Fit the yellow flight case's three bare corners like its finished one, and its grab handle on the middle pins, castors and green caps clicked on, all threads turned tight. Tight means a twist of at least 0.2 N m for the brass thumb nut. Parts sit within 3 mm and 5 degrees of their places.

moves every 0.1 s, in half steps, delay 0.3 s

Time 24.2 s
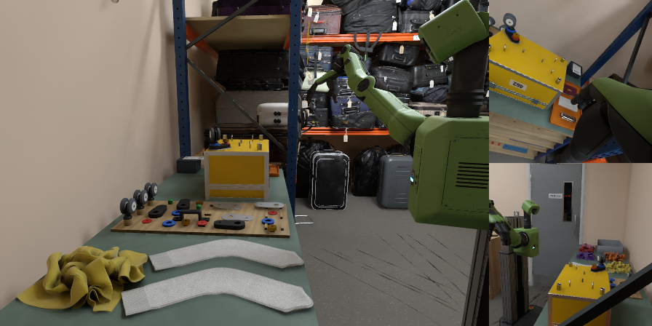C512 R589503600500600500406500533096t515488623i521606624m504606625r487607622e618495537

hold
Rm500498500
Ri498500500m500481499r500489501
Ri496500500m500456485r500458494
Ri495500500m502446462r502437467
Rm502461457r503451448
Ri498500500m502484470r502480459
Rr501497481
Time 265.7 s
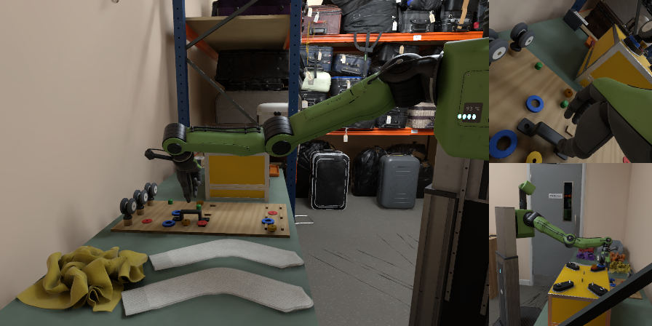C512 R456577480511599499507500600032t515523624i524571625m506571626r490540567e524527461

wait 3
R500506500
R500516500502500502500
R500530498501500504500
R500540498
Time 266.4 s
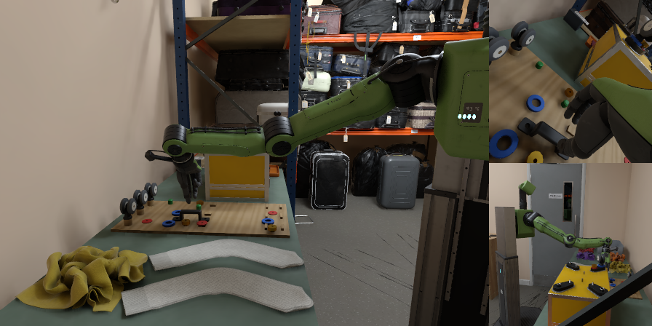C512 R456577480511599499507500600032t515523624i524571625m506571626r490540567e524527460

R500538498499500504500
R500530500
R500520500
R500510500500500502500
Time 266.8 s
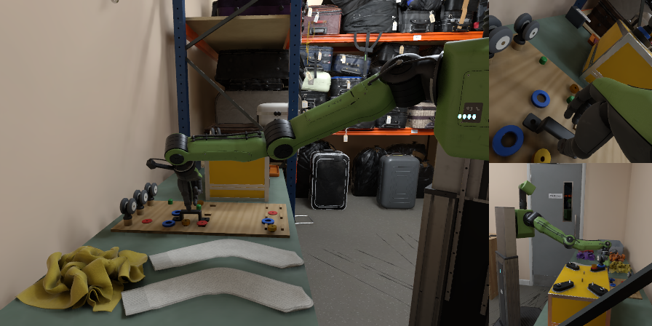C512 R456584480509600500507500600032t515523624i524571625m506571626r490540567e525529460

R500504500
hold
hold
hold
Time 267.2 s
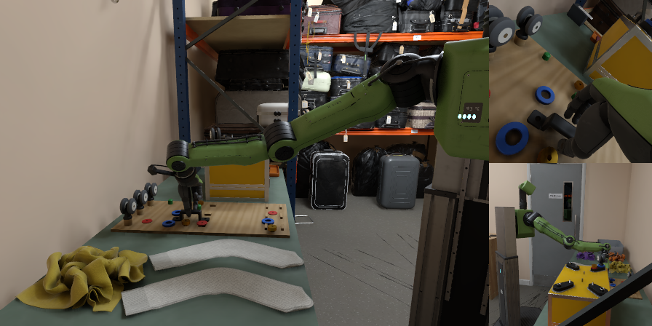C512 R456588480507600499507500600032t515523624i524571625m506571626r490540567e525530459

hold
Rt500505500i500495500m500494500
hold
Rt500505500i500495500m500494500
Rt500505500i500495500m500494500
Rt500504500i500495500m500494500
Rt500499500i500495500m500499499
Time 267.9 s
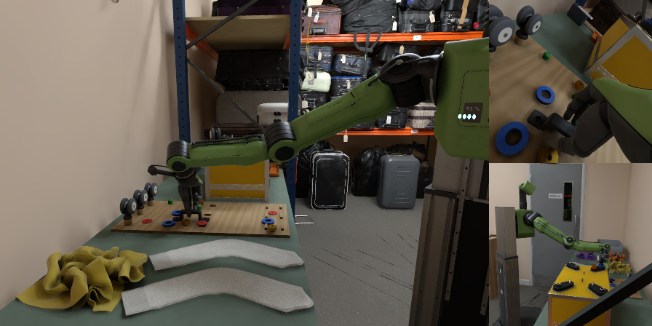C512 R456588480507600500507500600024t515527624i524567625m506566626r490540567e525530459

Rt500507498i500498499m500496498r500500499
Rt502519494i499494497m500492496r500500497
Rt503528490i498490496m500487495
Rt503529489i498487496m499486494r500500497
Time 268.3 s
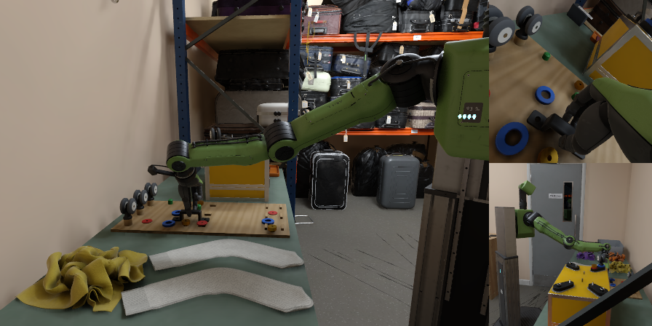C512 R456588480507600500507500600020t515528625i524563626m506563626r490540567e525530459

R500496498r500500497
R500492498r500500497
R500476500500500498500i498487495r500500497
R500454500501500496500r500500497
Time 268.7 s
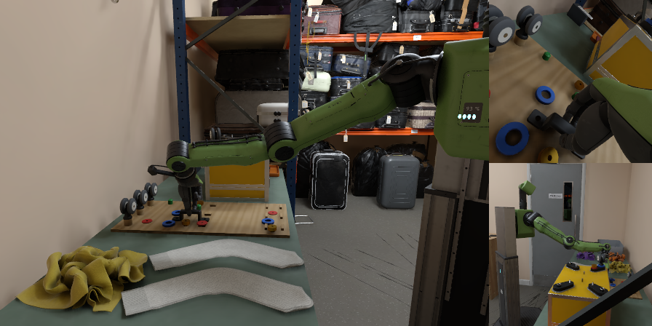C512 R456588480507600500507500600017t515531624i524563625m506562626r490540563e525530459

R498448500
R500458500500500498500r500501497
R502474500
hold
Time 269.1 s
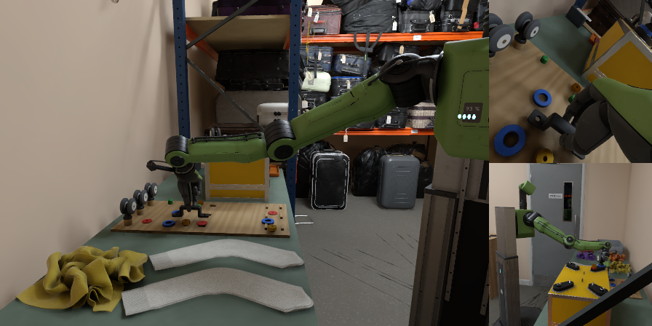C512 R456583480509600500507500600016t515531624i524563625m505562626r490540559e525529460

R500498500t502527489r500501499
hold
hold
hold
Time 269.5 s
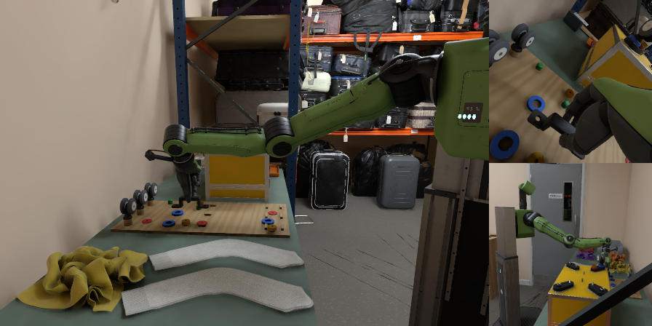C512 R456577480510600500507499600016t515531624i524563625m505562625r490541557e524528461

R500486500
R500472498500498498500
R498458486498494498500
R496456471495488495500
